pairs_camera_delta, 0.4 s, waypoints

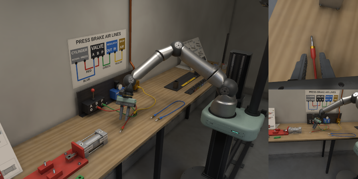R -63 168 1271, -16 98 -8, -95 -14 28, 25. Camera 1598, 2 -91 -42

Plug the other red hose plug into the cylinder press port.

position x=-5 y=+39 z=-2 rotation rx=+0.0 ry=-0.7 rz=-0.3
